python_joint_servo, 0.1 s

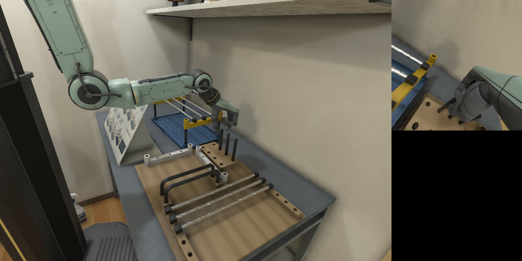R joints -15 4 94 3 -57 -4, 594 171 138, 6 2 -100, 94 33 6, 13, tips 19 34 149, 20 80 151, 8 52 89, -13 48 80. Torso joints 801. Base. Camera 365 -568 524, 13 88 -46, 99 -12 5
arm.servo_j([-0.269, 0.061, 1.643, 0.050, -0.997, -0.076])
arm.gripper.move(0.013)
arm.move_thumb(0.019, 0.034, 0.149)
arm.move_index(0.020, 0.080, 0.151)
arm.move_middle(0.008, 0.052, 0.089)
arm.move_ring(-0.013, 0.048, 0.080)
torso.move(0.801)
base.move(0.000, 0.000, 0.000)

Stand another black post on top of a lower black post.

arm.servo_j([-0.270, 0.061, 1.608, 0.049, -0.960, -0.077])
arm.move_thumb(0.020, 0.033, 0.149)
